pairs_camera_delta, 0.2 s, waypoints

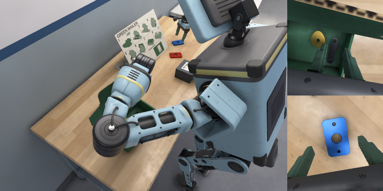R 282 -458 1435, -18 70 69, -35 -70 62, 86. L -39 -11 870, -20 51 84, 66 -57 50, 30. Base. Camera 834, 0 -66 -75

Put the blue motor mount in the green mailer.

R: position x=-4 y=+8 z=+9 rotation rx=+0.0 ry=+1.0 rz=+1.1 | L: position x=+0 y=+0 z=+0 | base forward=+0 left=+0 turn_left=+0.0
